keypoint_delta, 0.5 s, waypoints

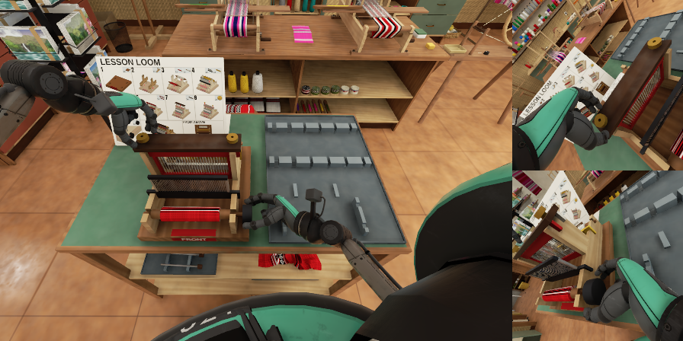R -15 538 279, -95 30 -7, 4 34 94, 68, tips 15 5 124, 23 88 125, 6 89 126, -10 41 64, -22 40 58. L -273 383 407, 0 100 0, -41 0 -91, 44, tips 15 -17 124, 24 -76 125, 6 -76 125, -10 -41 65, -22 -40 58. Base. Head -20 51. Camera 1426, 1 79 62, 100 -1 0

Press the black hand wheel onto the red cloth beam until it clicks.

R540500500500498496500502504t499500500i500500500m500500500r500500502l500500501 L491460491496500494500500502t500500500i500500500m500500500r500500501l500500501 B500500500 E500500
